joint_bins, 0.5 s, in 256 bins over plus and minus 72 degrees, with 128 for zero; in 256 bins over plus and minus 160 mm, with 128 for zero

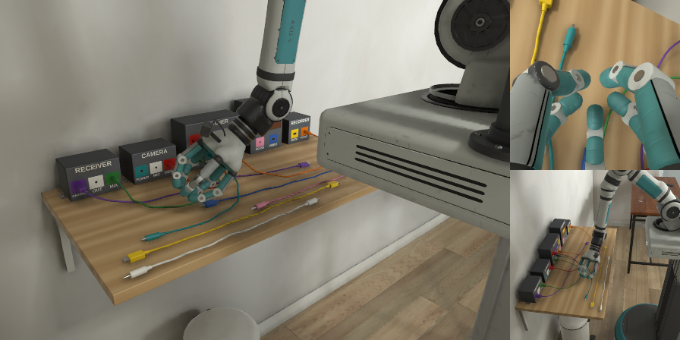R joints -9 43 127 108 44 -58, 488 234 997, 22 70 -67, 82 -51 -26, 26, tips 0 -21 146, 20 -7 147, 12 17 147, -13 18 146, -20 -7 146. Torso joints 862. Base. Camera -161 588 1336, 71 -59 -38, -63 -77 1

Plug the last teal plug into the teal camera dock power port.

121 137 121 123 131 121 42 128 128 128 128 128 128 128 128 128 128 128 128 128 128 128 128 128 128 128
